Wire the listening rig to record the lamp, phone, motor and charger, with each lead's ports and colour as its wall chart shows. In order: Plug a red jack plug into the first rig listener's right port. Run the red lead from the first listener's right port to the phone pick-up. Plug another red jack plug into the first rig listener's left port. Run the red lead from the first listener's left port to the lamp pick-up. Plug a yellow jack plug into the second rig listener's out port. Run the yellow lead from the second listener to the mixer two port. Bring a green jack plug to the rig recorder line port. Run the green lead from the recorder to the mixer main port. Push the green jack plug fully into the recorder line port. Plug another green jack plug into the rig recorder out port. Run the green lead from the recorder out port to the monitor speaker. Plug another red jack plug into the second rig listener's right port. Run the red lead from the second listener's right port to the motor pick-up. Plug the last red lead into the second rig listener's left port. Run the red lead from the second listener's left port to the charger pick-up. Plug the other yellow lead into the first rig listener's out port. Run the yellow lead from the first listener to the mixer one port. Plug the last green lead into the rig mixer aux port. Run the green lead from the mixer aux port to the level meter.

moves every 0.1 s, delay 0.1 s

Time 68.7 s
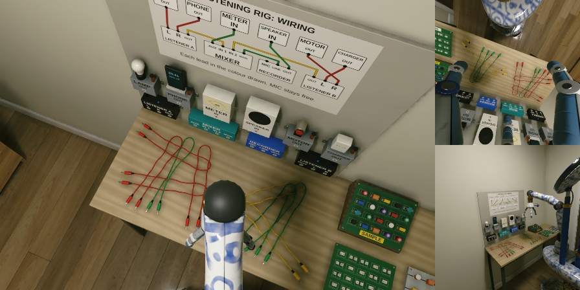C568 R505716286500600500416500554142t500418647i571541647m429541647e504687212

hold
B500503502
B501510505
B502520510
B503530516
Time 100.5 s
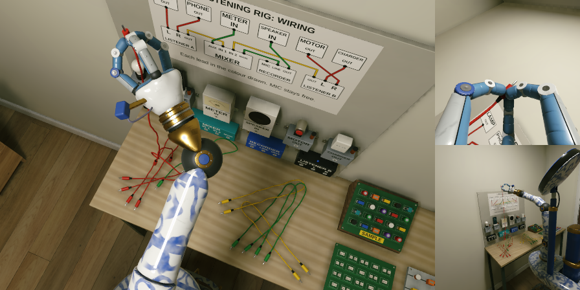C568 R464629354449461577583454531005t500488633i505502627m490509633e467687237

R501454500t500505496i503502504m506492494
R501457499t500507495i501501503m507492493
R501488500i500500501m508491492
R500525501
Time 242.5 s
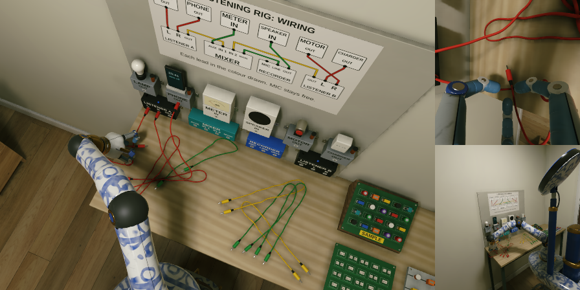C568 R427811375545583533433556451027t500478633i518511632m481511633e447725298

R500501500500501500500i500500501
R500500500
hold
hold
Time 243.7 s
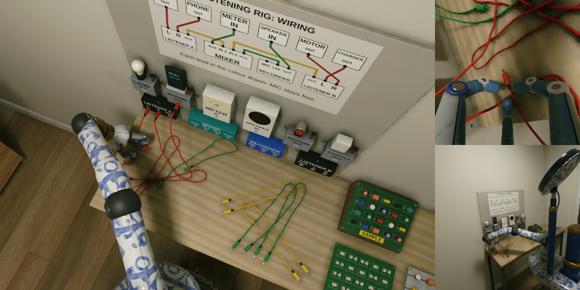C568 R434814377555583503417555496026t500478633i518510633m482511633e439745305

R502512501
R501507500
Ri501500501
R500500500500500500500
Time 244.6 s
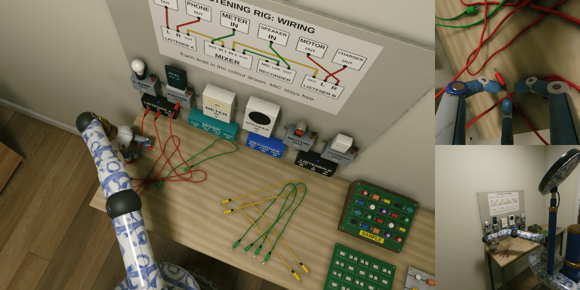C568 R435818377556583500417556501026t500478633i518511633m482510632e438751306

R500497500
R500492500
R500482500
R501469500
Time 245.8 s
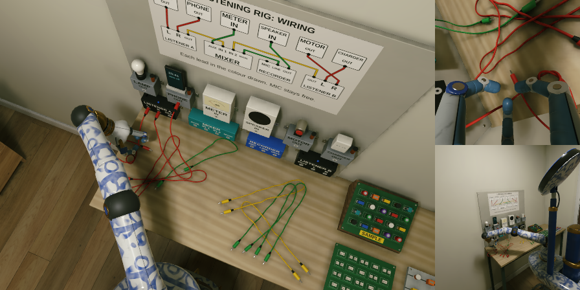C568 R435807377556583500417556501027t500478633i519511633m482511633e438747305

R508499497 B500508500
R510499496 B500510500
R510500495 B500512500
R512499495 B500513500
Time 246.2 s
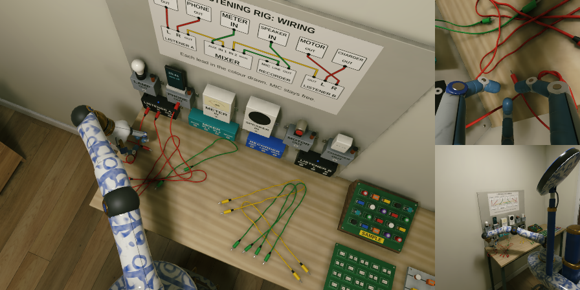C568 R435807377556583500417556501027t500478633i519511633m482511633e438742306

R513500495 B500514500
R514499494 B500515500
R513500494 B500515500
R513500495 B500514500
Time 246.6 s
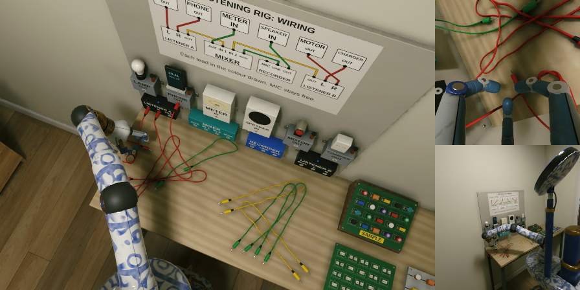C568 R435807377556583500417556501027t500478633i519511633m482511633e438736307

R512499495 B500513500
R511499496 B500512500
R509499497 B500510500
R506500497 B500507500
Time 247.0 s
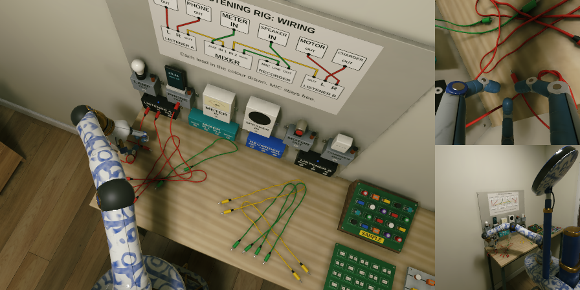C568 R435807377556583500417556501027t500478633i519511633m482511633e437732308

R504500498 B500504500
hold
R501499500
hold
hold
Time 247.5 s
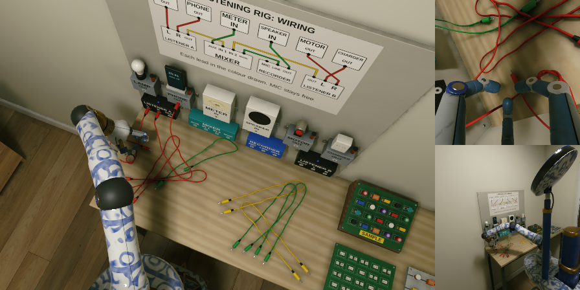C568 R435807377556583500417556501027t500478633i519511633m482511633e436730308

R499502508500511503500
R499505514501522507500
R500513511501524508500
R501515504501521507500
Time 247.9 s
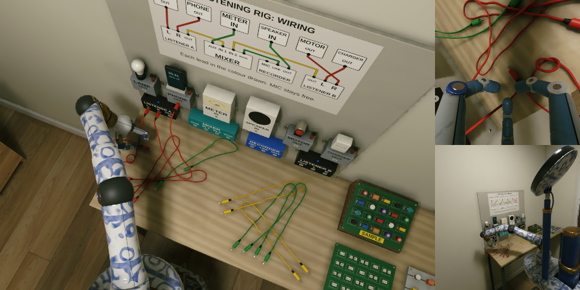C568 R434809380549587490416550519027t500478633i519511633m482511633e435738312

R501510501501513504500
Rm500500499
R500500500500501500500
R500500500
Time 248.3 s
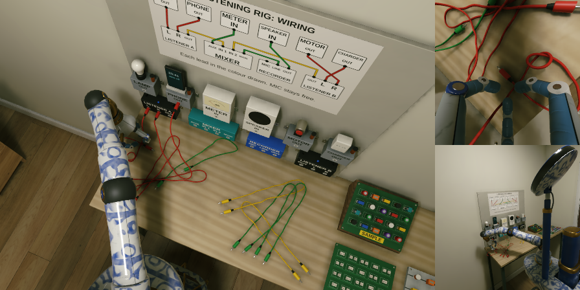C568 R434812381542589483417546533027t500478633i519511633m482511633e434747315

hold
hold
R508501494500503500500
R515504489500507501500
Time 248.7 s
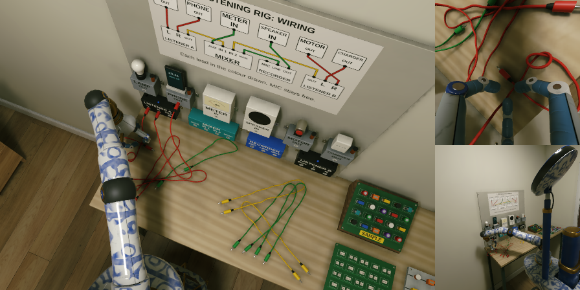C568 R434813380542589483418546534027t500478633i519511633m482511632e434747315

R516507489500507501500
R511511492500504500500m500500501
R505512496500502500500
R502510498
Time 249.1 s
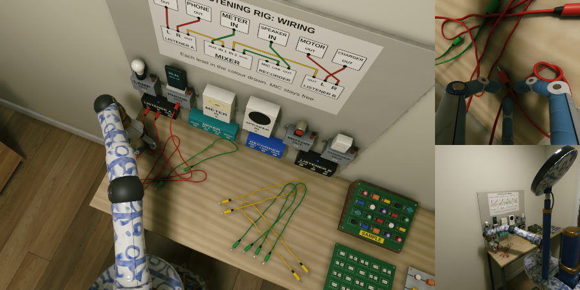C568 R440816376540589480421545541026t500478633i519511633m482511632e441742314

R501507500m499500501
R500502500i500499500
hold
hold
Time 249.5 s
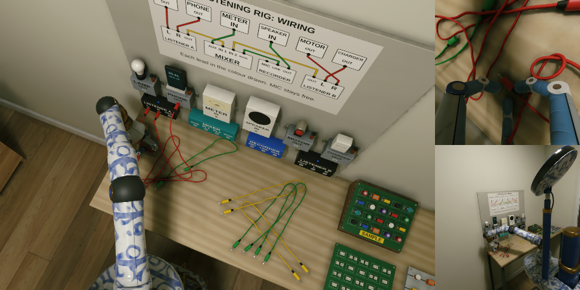C568 R440819376540589479421545541027t500478633i519511633m482511633e441743314

hold
hold
hold
R502500497500501500500
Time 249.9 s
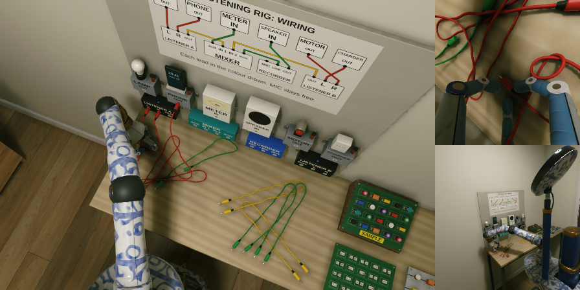C568 R440819376540589479421545541027t500478633i519510633m482511633e441743314

R503501494500502500500
R503501493500502500500
R503501494500502500500
hold
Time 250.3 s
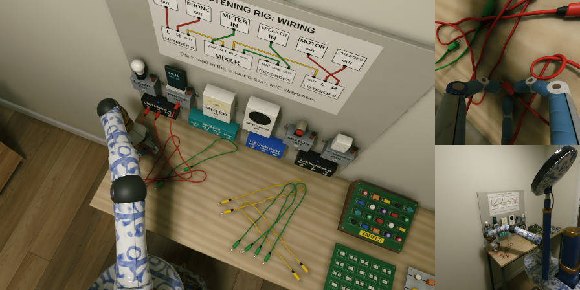C568 R441819374540589478422545543026t500478633i519510633m482511633e443741314

R501499499
hold
Ri500501500
hold
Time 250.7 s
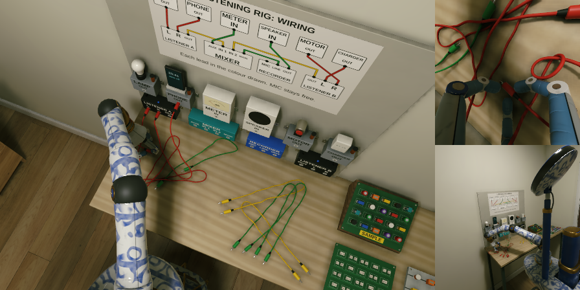C568 R442819373539589478422545544026t500478633i518510633m482511633e443740313

hold
hold
R500503498500493500500t500506500i495497500m505497500
R500505496500487500500t500510500
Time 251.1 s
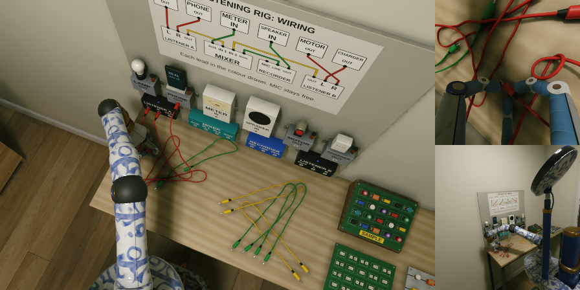C568 R442819373540589479422545543026t500479633i518511633m482511633e443740313

R500503497500490500500t500505500m505497499
Rt500499500i495497500m505497499
Rt500499499i499499499m501499499
Rt500503498i495497497m505498497
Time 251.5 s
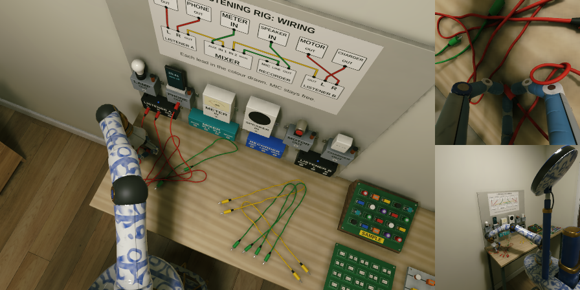C568 R442820372542589483417545533014t500484633i513507633m487507633e444736312

Rt500505498i495498496m505498496
Rt500505498i494497496m506497496
Rt500505498i494497496
R499497500i493496496m506496496
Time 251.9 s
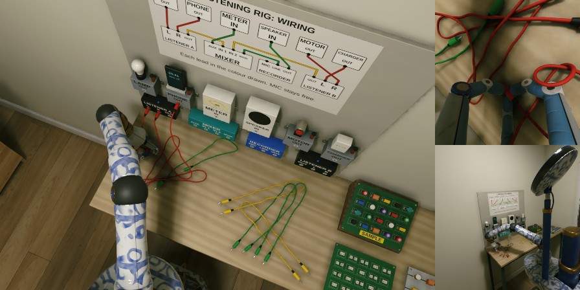C568 R442820372542589483417545533012t500485632i512507632m488507632e444736312

R499492500t500506497i493496495m507496495
R500486501501497500500t500506497i492496495m508496495
R500480501501494499500t500505498i491496495m509496495
R499474502501488497500t500504498i490496494m510496494
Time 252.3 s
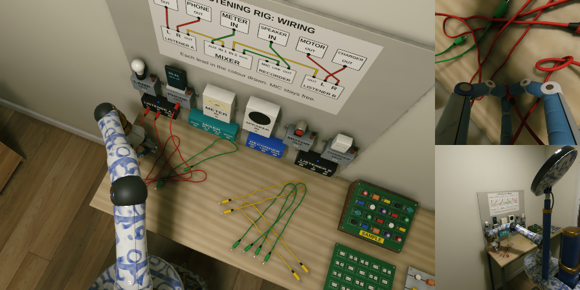C568 R442816373543589485416545531008t500489630i512505631m489505631e444734311

R498468505502481495500t500505497i489496493m511496493
R497465507503475494500t500506497i488495493m512495493
R496465507503471493500i487495492m512495492
R496467508503470493500t500506496i487494491m513494491
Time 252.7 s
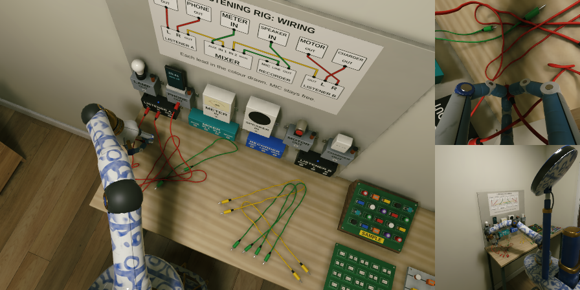C568 R441800376552585506415552501007t500490630i511504632m489505632e444721303

R497468508503470493500t500507496i485494490m515493490
R498470507503471493500i486494490m514493490
R498470508503470493500
R497470509503470493500t500506497i487495491m513494491
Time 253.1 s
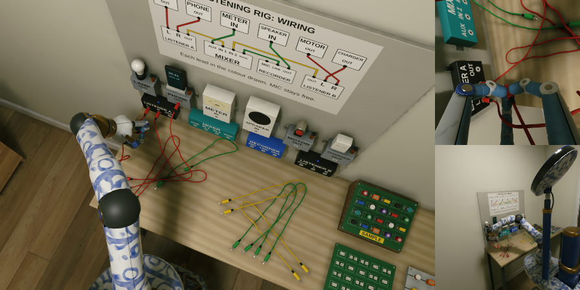C568 R440787381551579534429561466006t500491630i512504633m489505632e446709293

R498469509504470493500t500505498i488496493m511495493
R499467511504470493500t500504498i489496494m510495494
R500466513503471494500t500503498i491497494m509496494
R502468515502474495500t500502499i492498495m508497495
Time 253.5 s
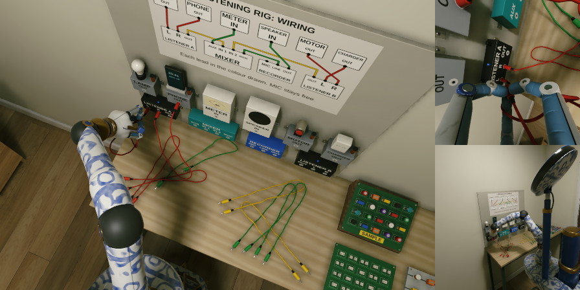C568 R439774386540573556453568444006t500491631i511504633m489505633e449702284

R504471516502480496500t500501500i493499497m506497497
R504477517502487498500t500500501i494499497m505498497
R505485516502494499500i495499497m505498497
R505492511i495500497m505498497
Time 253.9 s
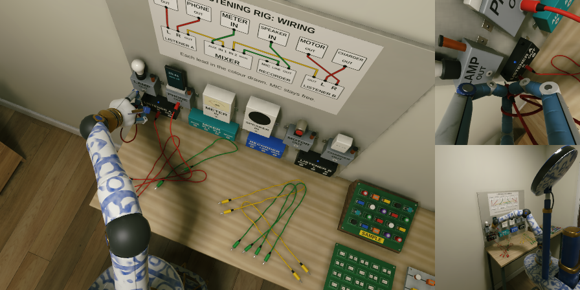C568 R440763393528570566473572436007t500491632i512504634m489506634e454699279

R502496505i495500498
R501498501t500499500i496500498m504498498
hold
hold
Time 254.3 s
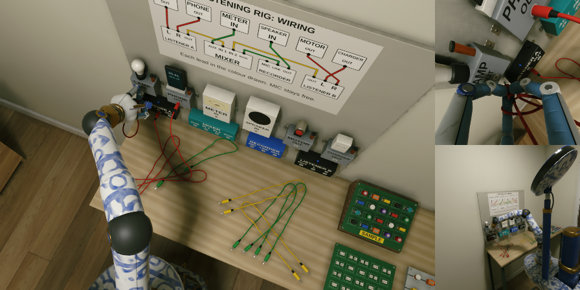C568 R441762395528569567474572436008t500491632i512505634m489506634e455700281

hold
R499500501505500498500t500499501i497501499m502499498
R499500501510501496500i497501498m503499497
R499500501512501496500i496501498
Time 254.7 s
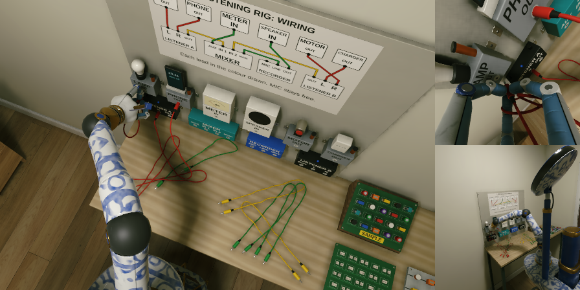C568 R441762396529565570475576440009t500490633i512505634m488507634e454700280

R499501501512500496500m504498497
R499501501512500495500i495501498
R499500501512501495500m505497497
R500500502512501495500i495500497
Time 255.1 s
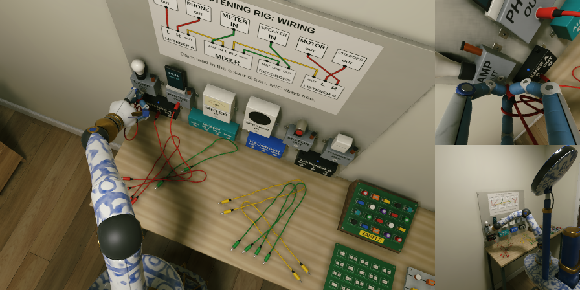C568 R441762397534549580481587455009t500489633i512506634m488507634e450698278

R500500502512501495500i494500497
R500500503507500497500m506497496
R501500503m507497496
R502499503501500500500i494499497
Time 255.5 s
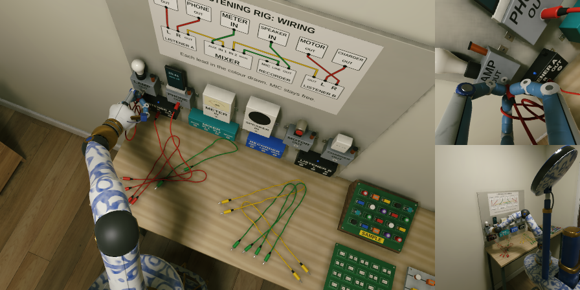C568 R441762398537536586486593467009t500489633i511506633m488506633e448699280

R502499503i493499497m507497496
R501499503i493499496m508497495
R501500503
R501500502i492499496
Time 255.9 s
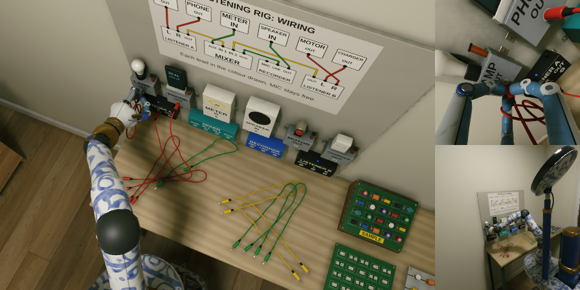C568 R442762400537536586486593467008t500489633i511506633m488506633e449700281

Rm509497495
hold
Ri492499496
Ri491499496
R502500502m510497495
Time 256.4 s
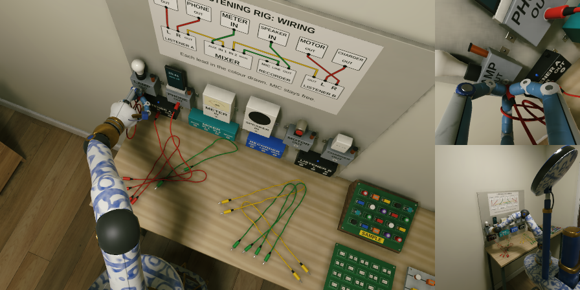C568 R442762400537535586486593467008t500489633i511506633m489506633e449700281

R503500503
R503499504
R503499504i490498496m510496495
R503501504m511496495
